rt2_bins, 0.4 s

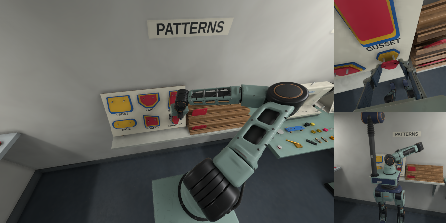R 478 -28 147, 31 -2 -95, -2 -100 1, 60. Base. Head -10 48. Camera -2 121 772, 66 -12 -74, -17 -98 0

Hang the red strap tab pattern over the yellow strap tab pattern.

0 137 128 124 128 128 128 166 128 128 128 128 128
